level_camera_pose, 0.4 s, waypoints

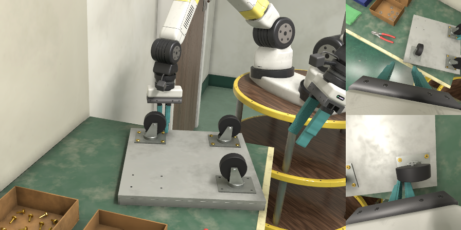R 1 607 1280, 1 100 -5, -99 0 -10, 11. L 323 427 904, -41 91 -1, -2 0 100, 56. Camera 655, 2 40 92, 100 -6 0
R500652570501600495401500490011 L581607476459591499498500600056

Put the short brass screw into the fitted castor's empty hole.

R500652570500600495400500499000
